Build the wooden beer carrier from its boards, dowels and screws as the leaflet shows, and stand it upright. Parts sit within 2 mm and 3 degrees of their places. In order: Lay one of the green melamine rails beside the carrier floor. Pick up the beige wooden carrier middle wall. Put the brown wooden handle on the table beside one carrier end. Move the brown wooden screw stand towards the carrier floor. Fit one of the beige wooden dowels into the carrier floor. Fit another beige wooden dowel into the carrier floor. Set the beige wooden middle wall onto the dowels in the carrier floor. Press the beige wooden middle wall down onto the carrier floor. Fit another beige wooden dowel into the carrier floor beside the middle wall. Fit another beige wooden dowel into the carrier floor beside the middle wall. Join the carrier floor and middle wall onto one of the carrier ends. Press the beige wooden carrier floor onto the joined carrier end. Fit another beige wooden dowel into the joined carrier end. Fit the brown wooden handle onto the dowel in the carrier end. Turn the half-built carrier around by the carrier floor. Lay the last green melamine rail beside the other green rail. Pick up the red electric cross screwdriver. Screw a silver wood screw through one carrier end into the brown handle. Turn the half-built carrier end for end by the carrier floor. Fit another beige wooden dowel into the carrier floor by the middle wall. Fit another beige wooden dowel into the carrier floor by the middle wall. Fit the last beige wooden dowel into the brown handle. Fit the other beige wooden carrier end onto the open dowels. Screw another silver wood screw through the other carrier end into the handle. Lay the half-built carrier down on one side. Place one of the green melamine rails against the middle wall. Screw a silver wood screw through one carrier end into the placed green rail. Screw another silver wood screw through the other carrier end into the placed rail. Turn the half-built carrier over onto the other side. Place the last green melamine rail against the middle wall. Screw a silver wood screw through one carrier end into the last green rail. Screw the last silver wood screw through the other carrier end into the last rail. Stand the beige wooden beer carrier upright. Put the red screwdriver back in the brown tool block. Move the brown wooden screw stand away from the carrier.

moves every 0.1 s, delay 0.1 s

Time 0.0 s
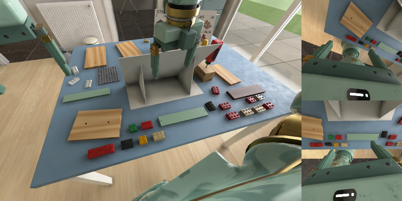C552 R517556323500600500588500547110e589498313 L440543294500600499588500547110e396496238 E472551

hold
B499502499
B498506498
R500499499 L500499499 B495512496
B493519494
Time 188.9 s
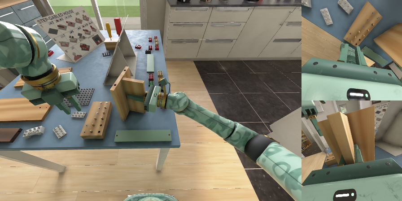C551 R477590334403499525525500597015e587593276 L437583306500600500589501546022e376529270 E500550

L518509515501482500500
L517511514501483499500
L514520511501486499500
L510530509500489500500
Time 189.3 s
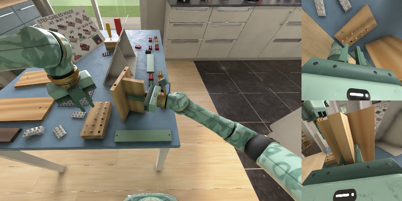C551 R476590334403499525525500597015e587593276 L444587311499600500576501565022e381528276 E500550

L506532505500494500500
L502527501
L499516499
hold
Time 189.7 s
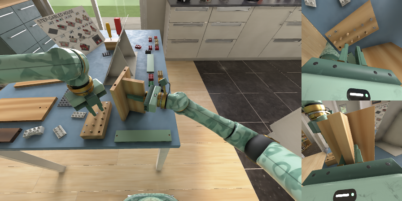C551 R477590333403499525525500597015e587593276 L447600313499600499569501573022e384534280 E500550

hold
hold
L500512500500500499500
L500524500
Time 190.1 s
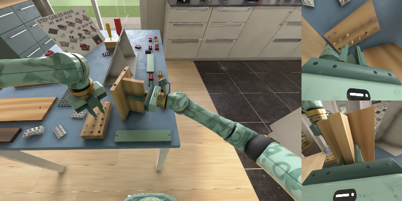C551 R477590334403499525525500597015e587593276 L446601313500600500569500572022e384535280 E500550

L500526500
L500520500
L500512499
hold
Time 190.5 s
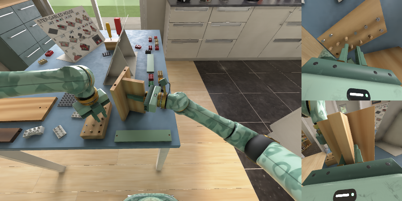C551 R477590333403499525525500597015e587593276 L447611313500600499569500572022e384540281 E500550

hold
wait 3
L499499501
hold
hold
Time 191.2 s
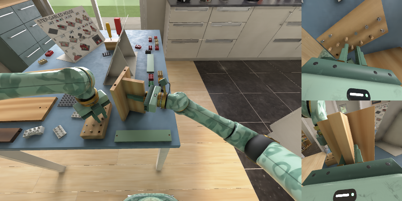C551 R477590334403499525525500597015e587593276 L446612314500600500569500572022e384541281 E500550

hold
L500500500500500500478
hold
hold
hold
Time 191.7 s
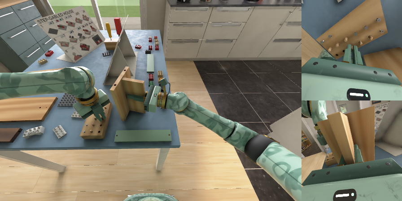C551 R477590334403499525525500597015e587593276 L446612314500600500569500572006e384541281 E500550

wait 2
L500488499
L500474500
L503462503
L507456507500498500500
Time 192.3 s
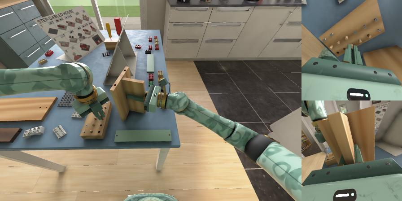C551 R477590333403499525525500597015e587593276 L447607314500600500569500572006e384538280 E500550

L511452512499497500500
L515452517499496500500
L519455521500495500500
L522457524501494500500
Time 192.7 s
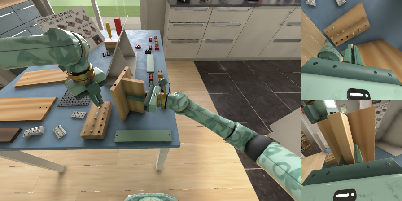C551 R476590334403499525525500597015e587593276 L452585320501600499565500576006e391524285 E500550

L524460527501493501500
L526463530501492501500
L528465531501492500500
L528466531501493500500
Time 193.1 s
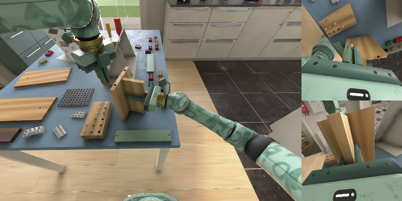C551 R476590333403499525525500597015e587593276 L462569332499600500557501582006e405513291 E500550

L527470531501493500500
L526476529501493500500
L517496520501495500500
L507514509
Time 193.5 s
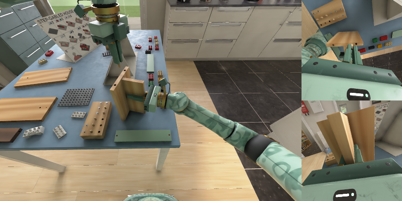C551 R476590333403499525525500597015e587593275 L474557344499600500548501588006e422508296 E500550

L500516503
hold
hold
hold
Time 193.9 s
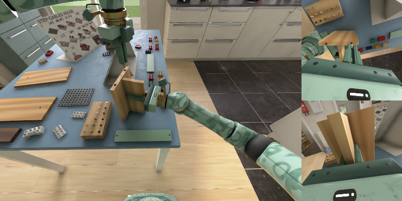C551 R476590333403499525525500597015e587593275 L475562346499600500548500588006e422511297 E500550

L499502499500500499500
L499505499500500498500
L499506498499500497500
L499505498499500497500
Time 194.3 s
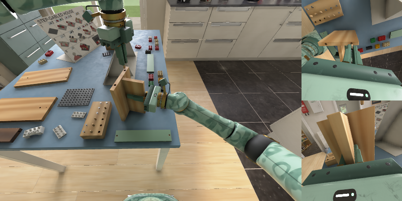C551 R476590333403499525525500597015e587593276 L475563345501600500548499588006e421511297 E500550

L500505499
L500505500
L500506500
L499505499
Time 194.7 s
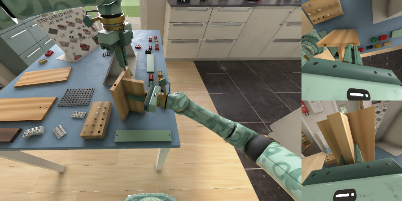C551 R476590333403499525525500597015e587593276 L474565345503600499547499588006e419513297 E500550

hold
L500504500
hold
hold
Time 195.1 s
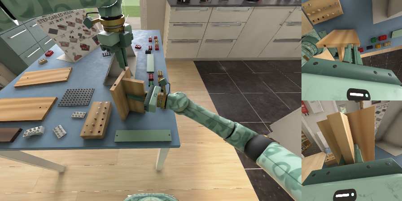C551 R477590334403499525525500597015e587593276 L474566345503600500548499588006e419514297 E500550

L499503500500500500510
hold
hold
hold
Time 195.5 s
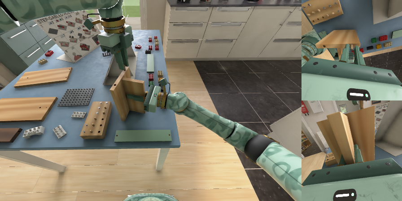C551 R476590333403499525525500597015e587593276 L474567345503600500548499588016e419514297 E500550

L500498499
L500490499
L500483499
L500487500
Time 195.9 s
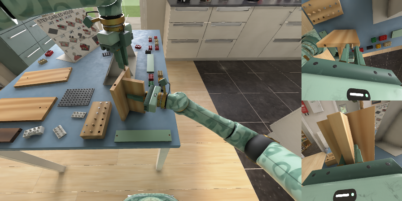C551 R476590333403499525525500597015e587593275 L474563345503600500548499588016e419512297 E500550

L500495500
hold
hold
L499500499500500499484
hold
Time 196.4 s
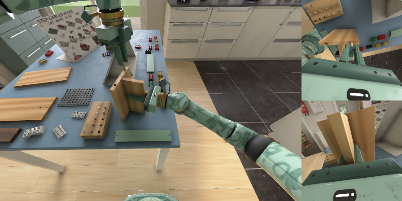C551 R476590334403499525525500597015e587593276 L474562345503600500548499588016e419512296 E500550

hold
hold
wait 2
L500503500
L500510500
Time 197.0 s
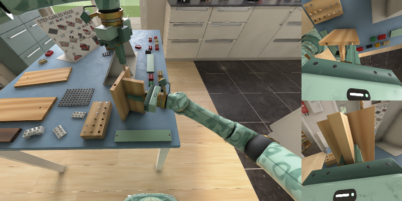C551 R476590334403499525525500597015e587593276 L474563345504600500548499588000e419512296 E500550

L500514500
L500513500e498510503
L500516500e498513504
L499518500e497512503
